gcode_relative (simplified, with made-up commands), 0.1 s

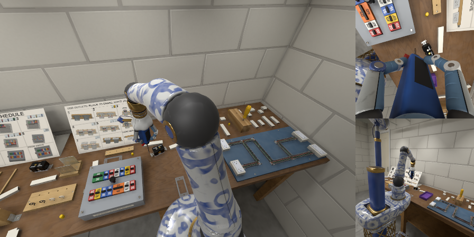R 477 176 1109, 0 1 -100, 71 -70 -1, 40, tips 0 -25 145, 26 15 145, -25 14 146. Base. Camera 22 132 1624, 72 -19 -67, -25 -97 0

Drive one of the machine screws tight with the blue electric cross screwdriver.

G91 G1 X0.0 Y0.0 Z0.0 A0.0 B0.0 C0.0 S25.3
M100 (base) -0.5 11.7 0.0
